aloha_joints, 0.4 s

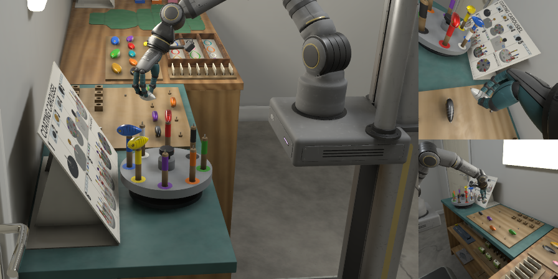R joints 66 43 57 99 -5 35 -59, 524 -85 148, 0 -1 -100, 77 63 -1, 11, tips 13 27 105, 20 49 105, 6 51 105. Torso joints 581. Base. Camera 619 1561 785, -15 -89 -43, -99 14 5
[1.150, 0.745, 0.995, 1.726, -0.085, 0.612, -1.034, 0.14, 0.013, 0.027, 0.105, 0.020, 0.049, 0.105, 0.006, 0.051, 0.105, 0.581, 0.000, 0.000, 0.000]

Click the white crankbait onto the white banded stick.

[0.886, 0.569, 0.972, 1.775, -0.055, 0.532, -0.751, 0.00, 0.014, 0.032, 0.103, 0.019, 0.046, 0.104, 0.005, 0.049, 0.104, 0.581, 0.000, 0.000, 0.000]
